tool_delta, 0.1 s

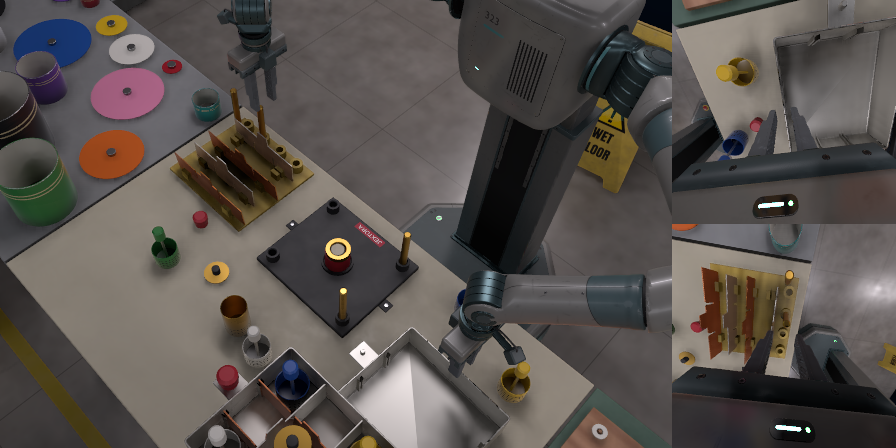R -163 1136 1142, 1 100 -1, 71 0 71, 40. L 244 1201 515, 0 100 0, -74 0 -68, 27. Base. Camera 2111, 0 82 57, 100 -1 0

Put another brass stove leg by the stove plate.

R522502504500501500500 L500500500 B500500500
